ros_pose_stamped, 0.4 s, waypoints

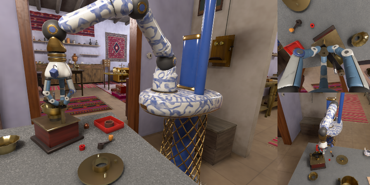R 602 29 974, -1 1 -100, 74 -67 -2, 20, tips 0 -17 145, 15 9 146, -16 9 146. Base. Camera 641 644 1140, -52 -83 -22, -85 53 4
pose: {position: {x: 0.6020, y: 0.0289, z: 0.9743}, orientation: {x: -0.913, y: -0.407, z: 0.004, w: 0.008}}
gripper: {position: 0.0197}
thumb: {thumb_x: 0.0000, thumb_y: -0.0174, thumb_z: 0.1455}
index: {index_x: 0.0154, index_y: 0.0092, index_z: 0.1456}
middle: {middle_x: -0.0157, middle_y: 0.0093, middle_z: 0.1463}
base: {forward: 0.0000, left: 0.0000, turn_left: 0.000}

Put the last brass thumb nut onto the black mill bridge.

pose: {position: {x: 0.6034, y: 0.0293, z: 0.9722}, orientation: {x: -0.999, y: 0.052, z: 0.003, w: 0.005}}
gripper: {position: 0.0051}
thumb: {thumb_x: -0.0010, thumb_y: -0.0059, thumb_z: 0.1402}
index: {index_x: -0.0030, index_y: 0.0031, index_z: 0.1367}
middle: {middle_x: 0.0083, middle_y: -0.0019, middle_z: 0.1316}
base: {forward: 0.0000, left: 0.0002, turn_left: 0.000}
